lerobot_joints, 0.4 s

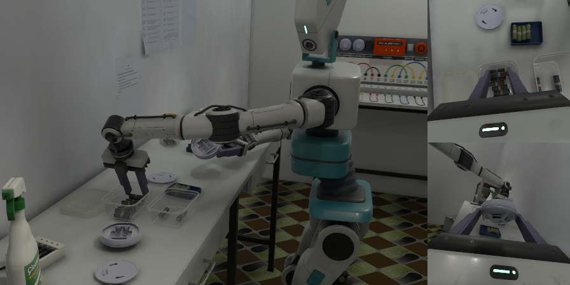R joints 27 33 -63 113 -2 5 -148, 414 107 124, 36 92 15, 91 -38 17, 102. L joints 88 45 -96 47 121 -85 85, 573 344 41, -3 -45 -89, -100 7 0, 48. Torso joints 365. Base. Camera 0 1657 648, 23 -92 -30, -97 -25 2
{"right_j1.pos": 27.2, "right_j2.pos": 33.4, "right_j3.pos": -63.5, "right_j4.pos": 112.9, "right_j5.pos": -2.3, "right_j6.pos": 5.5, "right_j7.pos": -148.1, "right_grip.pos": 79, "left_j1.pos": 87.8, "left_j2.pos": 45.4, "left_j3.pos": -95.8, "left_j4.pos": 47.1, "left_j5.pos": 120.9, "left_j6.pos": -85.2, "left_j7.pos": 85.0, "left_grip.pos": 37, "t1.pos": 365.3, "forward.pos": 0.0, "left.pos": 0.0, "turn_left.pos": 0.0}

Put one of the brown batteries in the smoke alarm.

{"right_j1.pos": 27.2, "right_j2.pos": 33.3, "right_j3.pos": -63.4, "right_j4.pos": 112.9, "right_j5.pos": -2.4, "right_j6.pos": 5.5, "right_j7.pos": -148.1, "right_grip.pos": 72, "left_j1.pos": 93.0, "left_j2.pos": 48.6, "left_j3.pos": -93.4, "left_j4.pos": 55.1, "left_j5.pos": 119.9, "left_j6.pos": -89.4, "left_j7.pos": 89.0, "left_grip.pos": 29, "t1.pos": 365.3, "forward.pos": 0.0, "left.pos": 0.1, "turn_left.pos": 0.0}
